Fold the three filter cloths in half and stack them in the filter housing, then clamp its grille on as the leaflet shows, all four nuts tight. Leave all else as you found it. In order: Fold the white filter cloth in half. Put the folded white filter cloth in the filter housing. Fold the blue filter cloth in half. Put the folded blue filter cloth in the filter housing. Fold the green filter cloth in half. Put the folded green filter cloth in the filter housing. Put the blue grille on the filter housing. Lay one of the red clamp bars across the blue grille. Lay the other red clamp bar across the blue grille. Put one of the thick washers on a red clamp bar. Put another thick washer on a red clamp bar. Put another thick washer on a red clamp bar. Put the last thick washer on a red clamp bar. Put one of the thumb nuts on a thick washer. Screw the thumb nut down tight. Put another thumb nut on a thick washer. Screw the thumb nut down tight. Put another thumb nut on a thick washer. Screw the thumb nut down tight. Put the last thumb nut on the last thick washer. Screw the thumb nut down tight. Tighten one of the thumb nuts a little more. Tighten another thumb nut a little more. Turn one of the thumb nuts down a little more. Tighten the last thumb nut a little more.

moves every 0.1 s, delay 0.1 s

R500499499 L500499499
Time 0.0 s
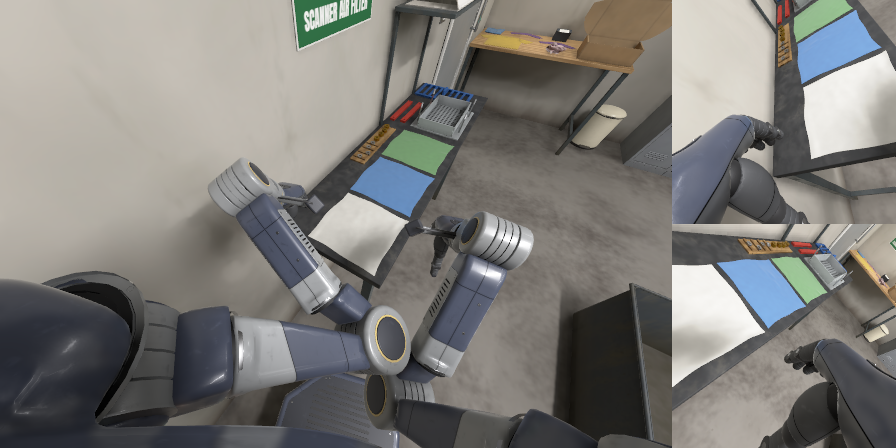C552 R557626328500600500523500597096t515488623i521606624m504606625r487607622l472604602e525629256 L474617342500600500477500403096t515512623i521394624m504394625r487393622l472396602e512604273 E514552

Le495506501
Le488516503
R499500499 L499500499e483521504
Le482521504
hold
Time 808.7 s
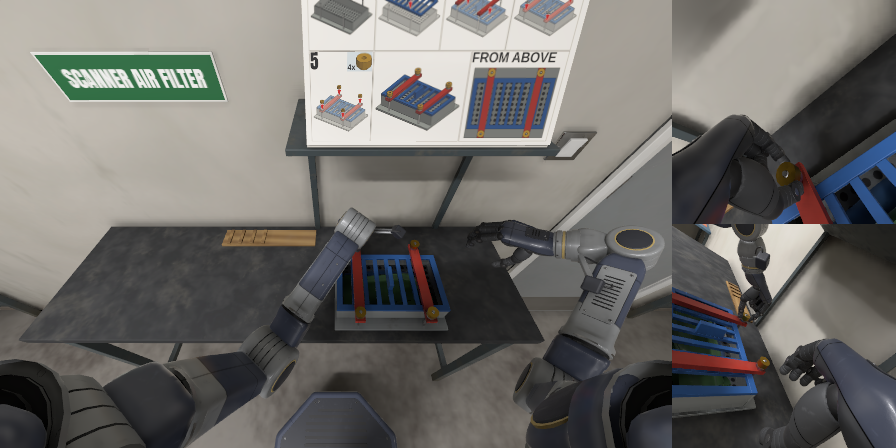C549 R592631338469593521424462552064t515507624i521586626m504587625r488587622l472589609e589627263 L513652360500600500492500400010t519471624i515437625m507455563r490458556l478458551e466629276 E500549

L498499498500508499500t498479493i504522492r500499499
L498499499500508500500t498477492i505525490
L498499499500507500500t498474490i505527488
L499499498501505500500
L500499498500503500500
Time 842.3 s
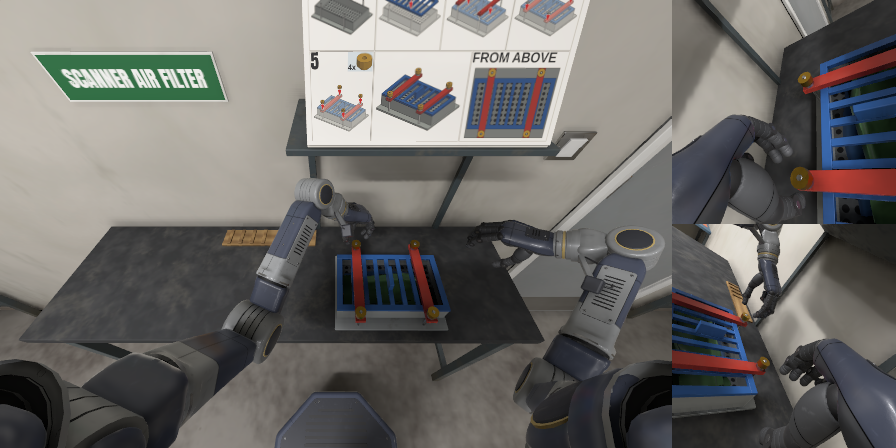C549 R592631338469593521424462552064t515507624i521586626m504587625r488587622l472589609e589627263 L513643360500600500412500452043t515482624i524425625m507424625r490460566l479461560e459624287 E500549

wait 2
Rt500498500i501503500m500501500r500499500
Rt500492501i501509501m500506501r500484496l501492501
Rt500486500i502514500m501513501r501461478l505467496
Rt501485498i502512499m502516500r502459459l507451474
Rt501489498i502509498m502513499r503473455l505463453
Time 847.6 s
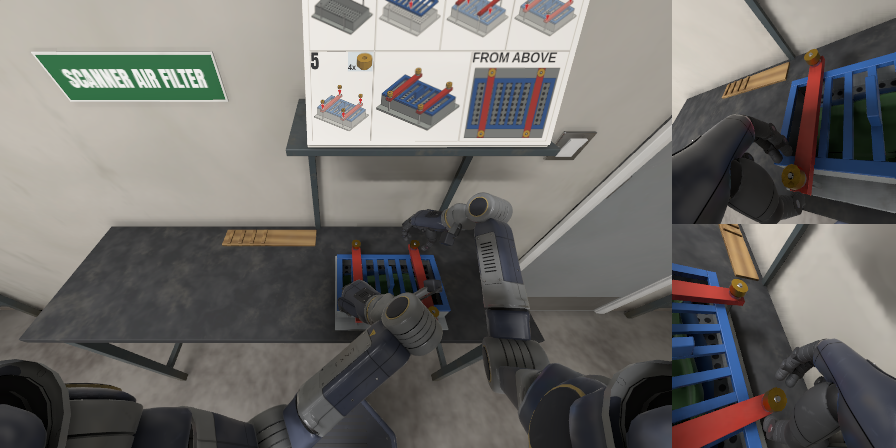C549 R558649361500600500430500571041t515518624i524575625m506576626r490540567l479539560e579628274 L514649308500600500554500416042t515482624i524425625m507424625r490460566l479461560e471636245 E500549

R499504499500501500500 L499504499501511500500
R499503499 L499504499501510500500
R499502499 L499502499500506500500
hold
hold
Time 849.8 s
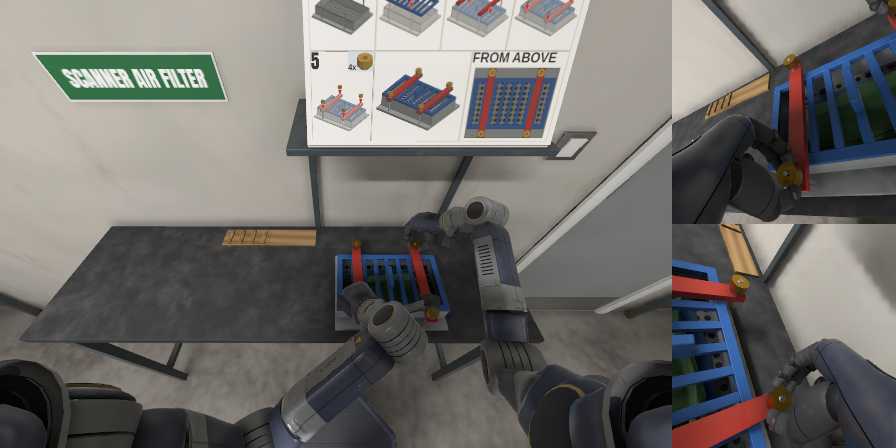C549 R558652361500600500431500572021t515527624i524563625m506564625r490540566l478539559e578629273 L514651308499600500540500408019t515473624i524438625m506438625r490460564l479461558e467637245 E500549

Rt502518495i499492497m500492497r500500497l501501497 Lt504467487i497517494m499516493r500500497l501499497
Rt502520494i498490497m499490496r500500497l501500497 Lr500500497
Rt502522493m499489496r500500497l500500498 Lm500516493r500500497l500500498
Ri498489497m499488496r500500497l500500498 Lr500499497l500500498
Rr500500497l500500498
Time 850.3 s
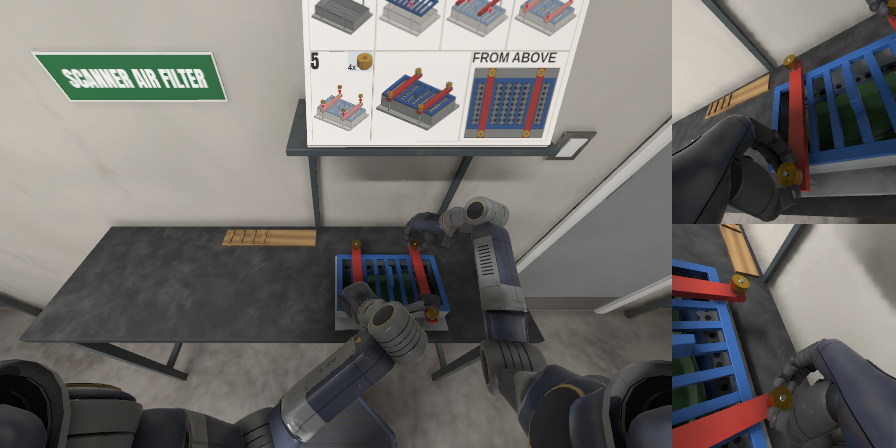C549 R558652361500600500431500572018t515529624i523562625m506563625r490540561l479540555e578629273 L514651308499600500540500408018t514472624i524439625m506439625r490460559l479460553e467637245 E500549

Rt502523492l500501498
Rm500489495r500501497l500501498 Lt504474491i497513495m499512495r499499498l500499498
Lt504476492i497512495m499511495
R499499500500501500500 L499499499500501500500
R499499500500504500500r499501499l500501499 L499499499500504500500i498512496r500498499l500499499
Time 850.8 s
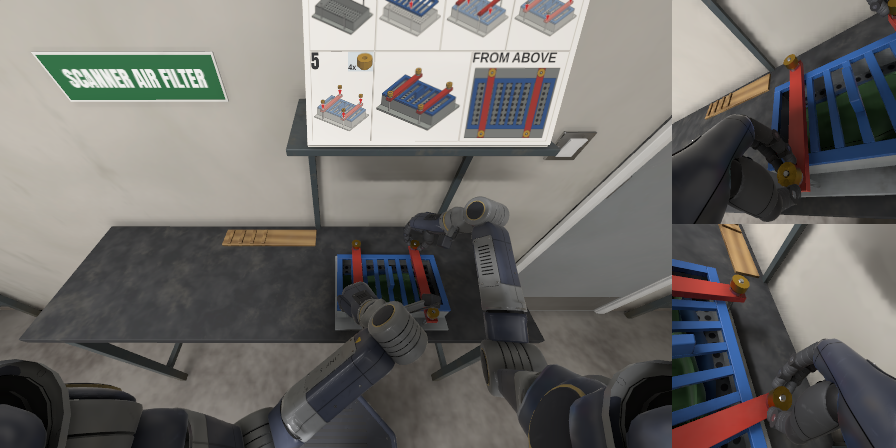C549 R558652361500600500431500572018t515529624i524561625m506563625r491541557l479541552e578629273 L514651308499600500539500408019t515473624i524438625m506439625r490459556l478459551e467637245 E500549

R499499499500507500500t502525492i498489496m499488495 L499499499500507499500
R500499499500509499500t502528490i498487495m499487494r499501499 L499499499500508499500
R500499500500509499500t504531488i498486495m499485493r500502499 L499499499500508500500
R500499500500509500500t505532487i498485494m500484492 L500499499500508500500
R500499500501509500500 L500499500500509500500
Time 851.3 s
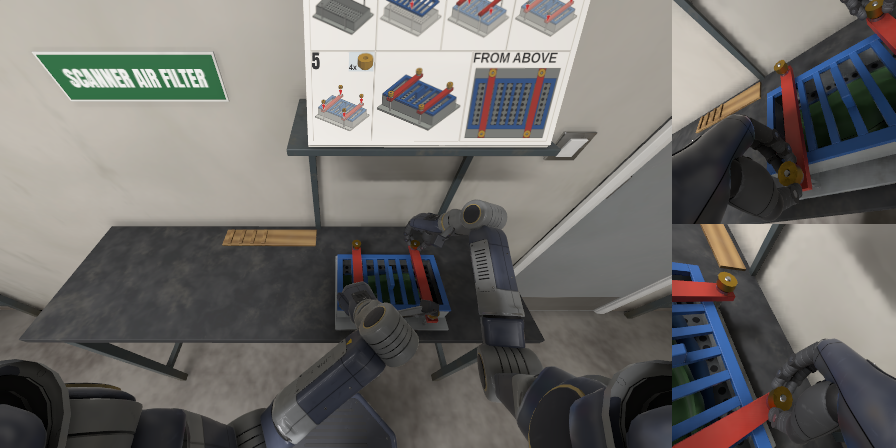C549 R558652361500600499442500582017t513529624i525561625m506563625r490543556l478542551e576630271 L514651308499600500526500403018t517472624i524438626m506440625r490457556l478458550e463638244 E500549

R499499500500509500500 L500499499500509500500t500477492i497514495m500509496
R499499500500508500500 L500499499500509500500t500473490i497515494m500511495
R499499500500508500500t506525491i496490496m499487495 L500499499500509499500t500475492i497515495m500510496
R499499499500509500500t507526490 L500499499501508499500t500473490m500510495
R500499500501509500500t508529489i496488496m499486494e500501496 L500499499500508500500t500470489i498517494m500512495
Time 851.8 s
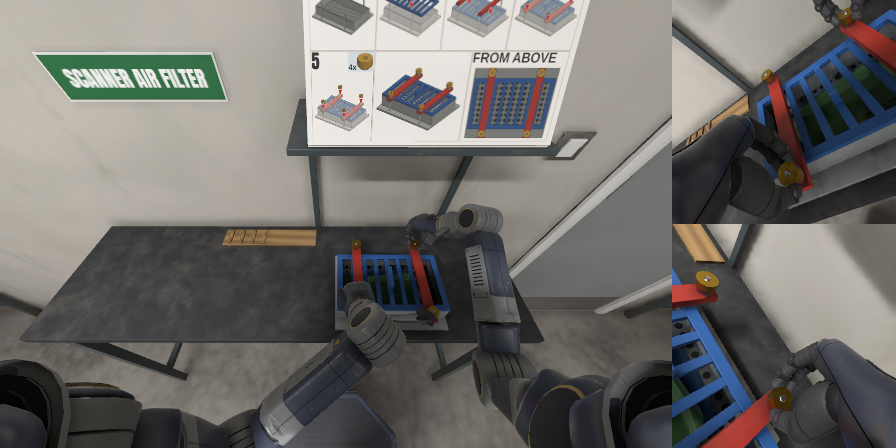C549 R558652361500600499456500590018t512529624i524560625m506563625r490543556l478542551e574632269 L514651308500600500510500401018t517472624i523437626m506440625r490457556l478458550e459639244 E500549

R500499500501508500500t508532486i497486494m499484492 L500499499500508500500t501468487i498519493m500513494
R500499500500505500500 L501499499500505500500t500468487
L501499499i497519492m499513493
Rt509532487i497486495
hold
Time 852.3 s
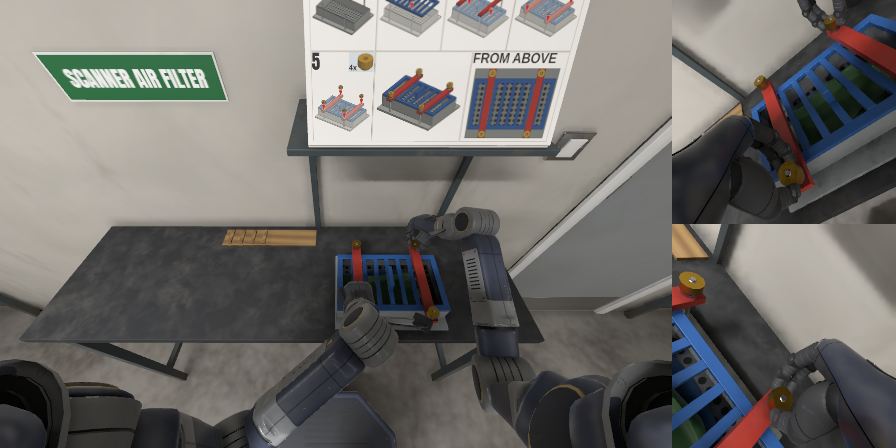C549 R558652361500600499463500593017t512529624i525560624m506563625r490543556l478542551e574632268 L513651308499600500503500400017t514471624i525438625m507440625r490457556l478458550e457639244 E500549

R500498500501501500500 L501499499500501499500
R500498500501504500500 L501499499500505499500
R500499500500508500500 L501499499500508500500
R500499500500509500500 L501499499500509500500t505468487i496518493
R500498500500509500500 L501499499500509500500
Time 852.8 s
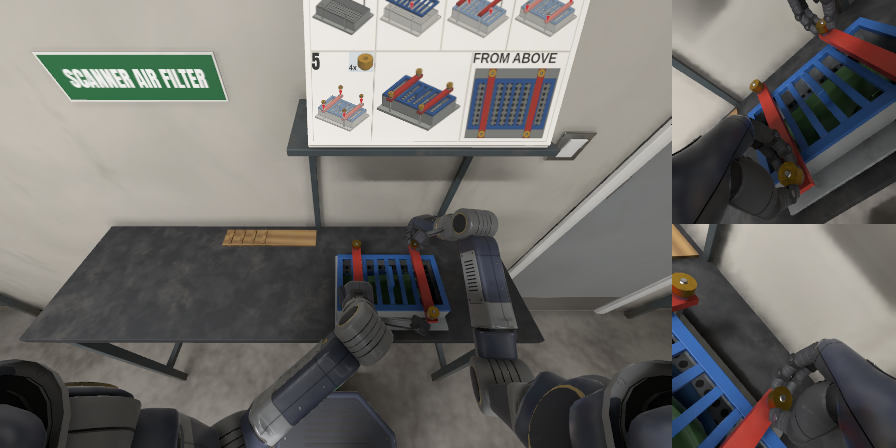C549 R558652361500600500471500596017t513529624i525560625m506562625r490543556l478542551e573633267 L514651308500600500493500400017t513472624i524439625m507440625r490457556l478458550e456639244 E500549

R500499500500510499500t509533486i496486494 L501499499500509500500
R500499500500510499500 L501499499500510500500
R500498500501510500500 L501499499500510499500
R500498500501510500500 L501499499500510499500
R500499500500510500500t511533486 L501499499500509500500
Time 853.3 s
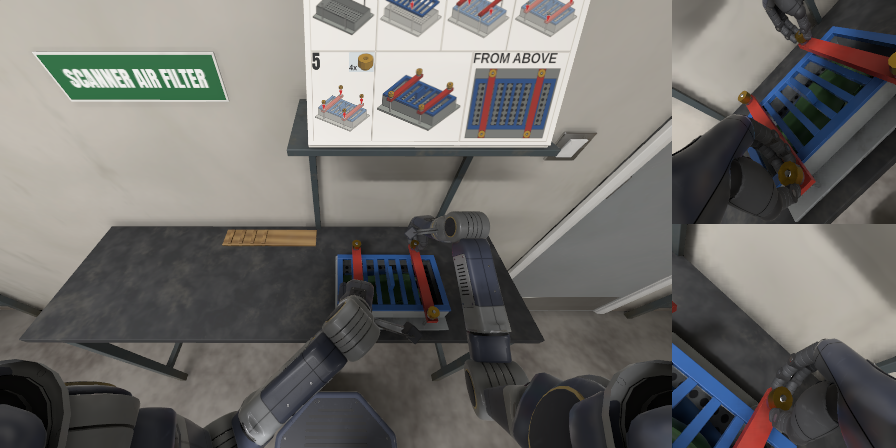C549 R558652361500600500489500599017t512529624i524560625m506562625r490543556l478542551e571634266 L514651308500600500476500403017t515472624i523438625m507441624r490457556l478458550e452640243 E500549

R500499500500509500500 L501499499501509500500
hold
L501499499500502500500
R500498500500501500500
hold
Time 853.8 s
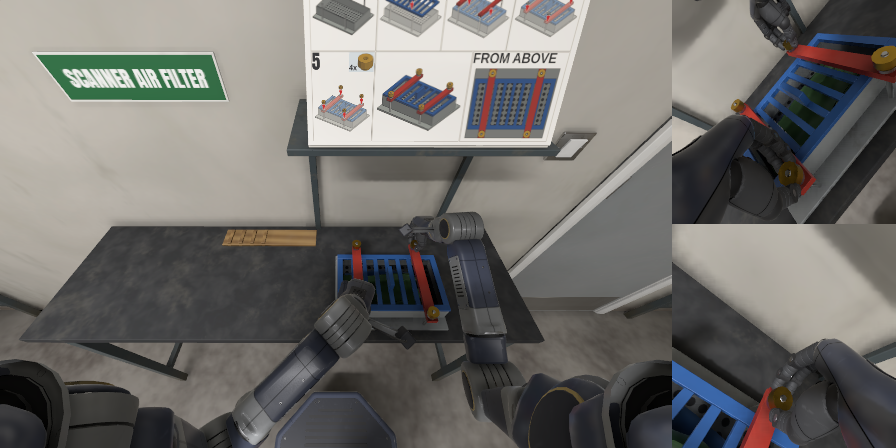C549 R558652361500600500496500600017t513529624i524560625m506563625r490543556l478542551e570634266 L514651309499600500468500405017t515472624i523438626m507441624r490457556l478458550e451640243 E500549

hold
R500499500501505500500 L501499498500504499500
R500499500501508500500t512533485 L501499498500508499500
R500498500500509500500 L501499499500510500500
R500498500500510500500 L501499499500510500500
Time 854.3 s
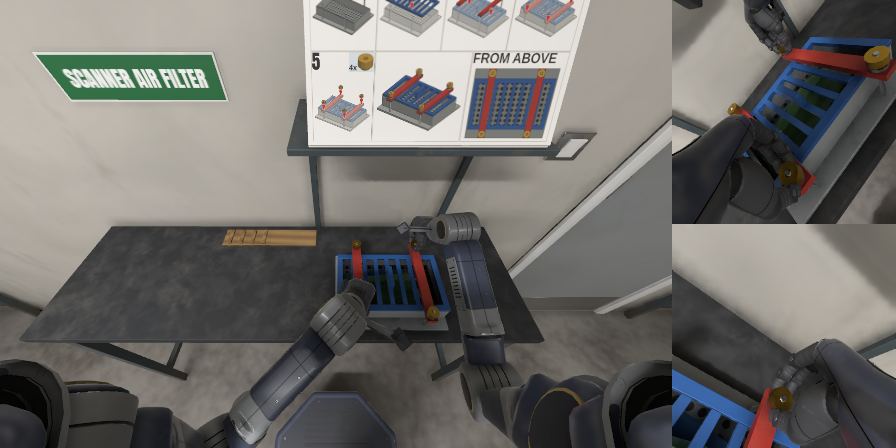C549 R558652361499600500505500600017t513529624i524560625m506563625r490543556l478542551e569635266 L514651309500600500460500408017t515471624i523438626m507441624r490457556l478458550e450640243 E500549

R501498500500510499500 L501499499500509500500t502468487m499512495
R501498500500510499500 L501499498500509500500
R501498500500510500500 L501499499500510500500
R501498500501510500500t513533485 L501499499500509500500
R501498500501508500500 L501499498500507500500
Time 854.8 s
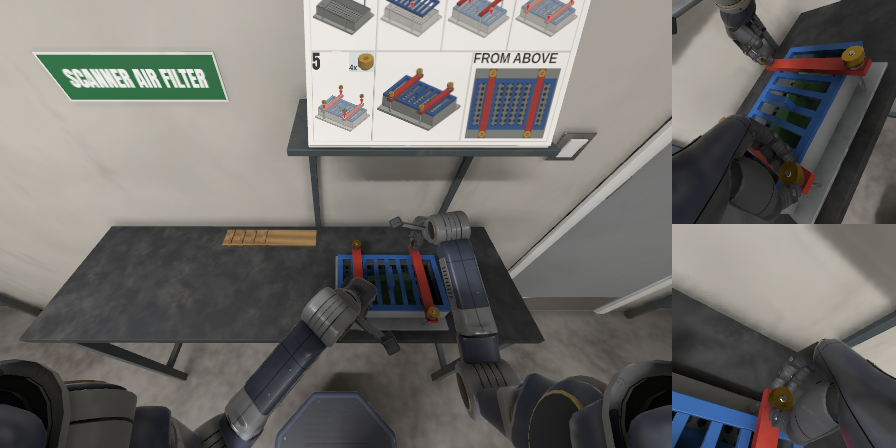C549 R558652361500600500522500597017t513529624i524560625m506563625r490543556l478542551e567635267 L514651309500600500445500417017t515472624i523438626m506441625r490457556l478458550e449640242 E500549

R501498500500506500500 L501499498500505500500
R501498500500504500500 L501499499500504500500
R501498500500504500500 L501499499500503500500
R501498500500504499500 L501499498500503500500
R501498500500504499500 L501499498500503499500
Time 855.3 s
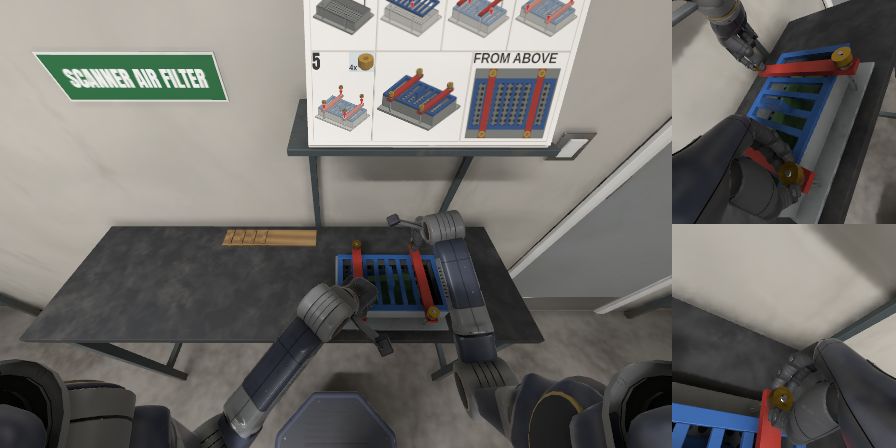C549 R558652361500600500529500596017t514529624i524560625m506563625r490543556l478542551e567635267 L514651309500600501439500421017t515471624i523438626m506441625r490457556l478458550e449640242 E500549

hold
L501499499500501500500
hold
hold
R501498500500505500500 L501499498500504500500
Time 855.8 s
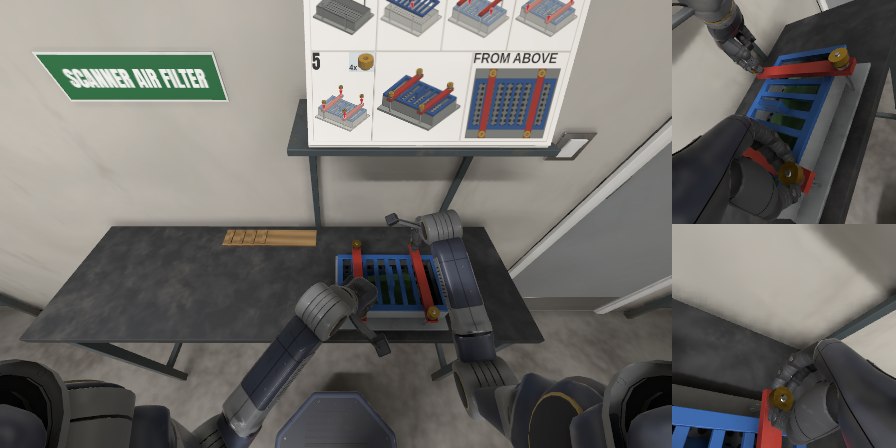C549 R558652361500600500530500595017t514529624i524560625m506563625r490543556l478542551e567635267 L514651309500600501438500422017t515472624i523438626m506441625r490457556l478458550e449640242 E500549

R501498500500509500500 L501499498500508500500
R501498500501511500500 L501499499500509500500
R501498500501511500500 L501499498500509500500
R502498500500510500500 L501499498500510500500
R502498500500510500500 L501499499499510500500
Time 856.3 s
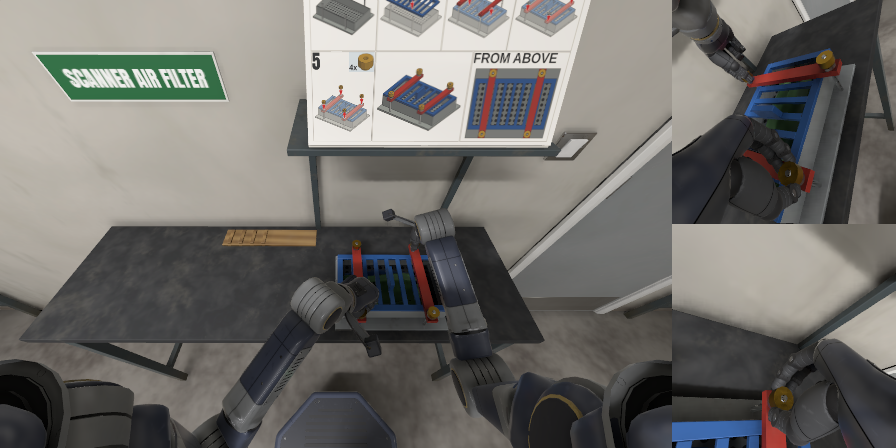C549 R558652361500600500545500589017t514529624i524560624m506563625r490543556l478542551e566634269 L514651308500600501426501433017t515471624i523438626m506441625r490457556l478458550e450640242 E500549

R502498500500511500500 L501499498499510500500
R502498500500511499500t514534485 L501499498500510500500
R502498500500511499500 L501499498500509500500t501468487m499511494
R502498500500510500500 L501499498500509500500
R503498499500507500500
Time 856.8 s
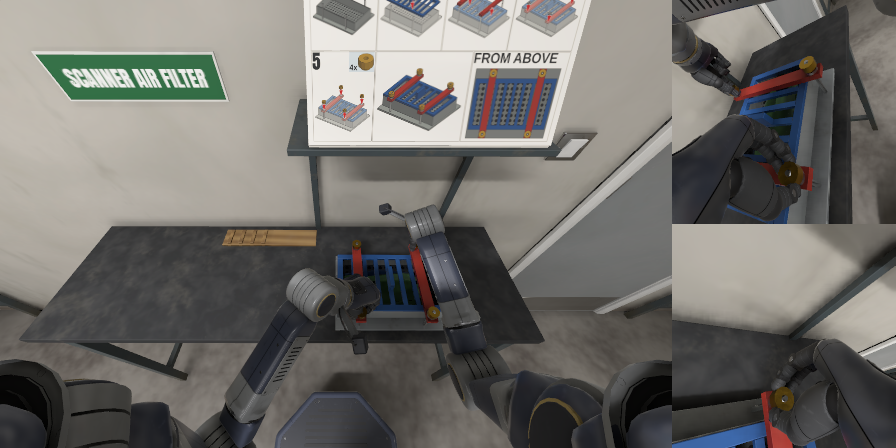C549 R558652361500600500558500581014t520532623i524558624m506564625r490543556l478542551e565634271 L514651308500600500417500445017t515471624i523438626m506441625r490457556l478458550e451640243 E500549

Rt494525489i498488495m499482493 L501499498500502500500
Rt490510497i498488496
Rm500487495
Rt494509496i498487495
R499498494t492500500i500494498m500494497r500499502l500499501
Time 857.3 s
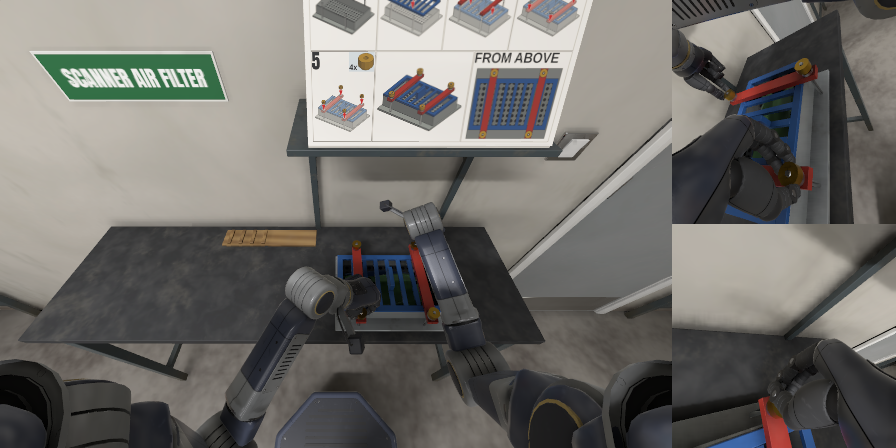C550 R559651362500600501562499579000t529552617i522557624m506558624r490543556l478542551e565633272 L514651308500600500415500448017t514472624i523438625m505442624r490457556l478458550e452640243 E500549

R499495494t491481506i501508501m500507500r500499503l500499503
R499493495t490469507i501517501m500516500r500498508l501498507
R499491495t489466507i501517501m501516501r500499505
R500494494t487464505m500512501
R500495497t489476501i500504500m500504500r500500502l500500502
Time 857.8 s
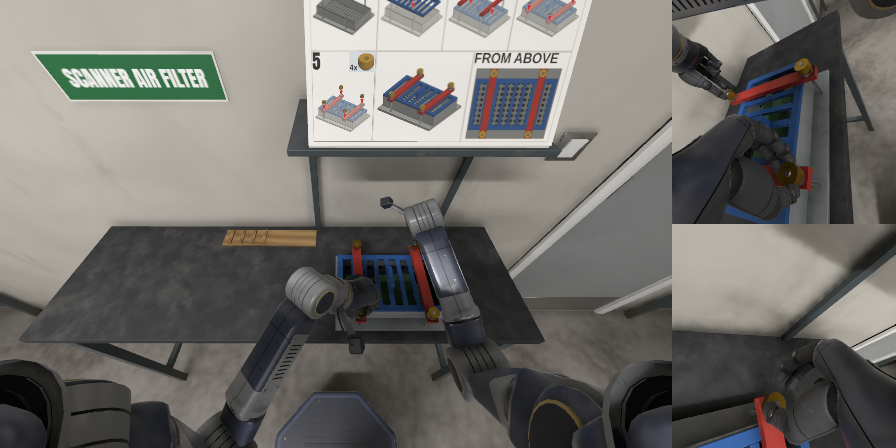C549 R559648361500600500562500578040t518519624i524574625m506575625r490541563l479539558e565633274 L514651308500600500415500448017t513471624i523438626m505441625r490457556l478458550e452640243 E500549

R500493499t496496500m500501500l500500502 L500499499
R499492499t500506500r500500502
R499491499
R500492499r500499501
R500495499r500499501
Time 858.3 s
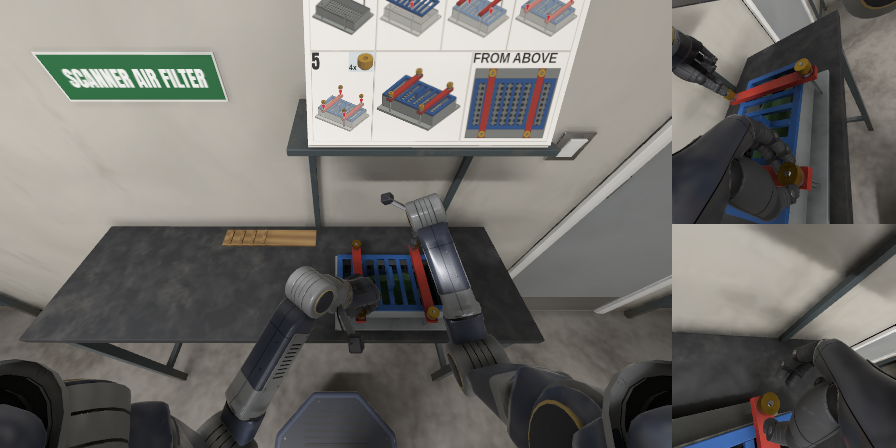C549 R558644361500600500562500579043t515517624i524575625m506576625r490541565l479539560e565632276 L514651308500600500415500448017t513471624i523438626m505441625r490457556l478458550e452640243 E500549

hold
hold
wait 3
R501499498
hold
hold
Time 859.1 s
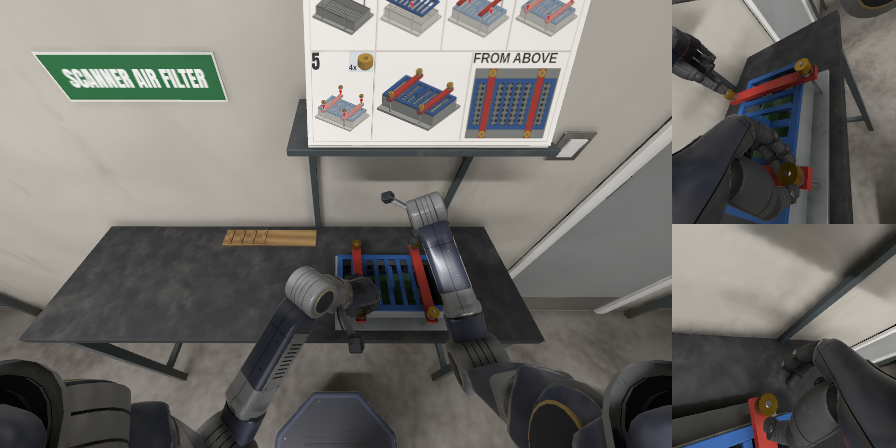C549 R559644361500600500562500579043t515518624i524575625m506576625r490540566l479539560e565631276 L514651308500600500415500448017t513471624i523438626m505441625r490457556l478458550e452640243 E500549

Li498519492m500511496
hold
hold
L500499498500504500500
L500499498500507500500
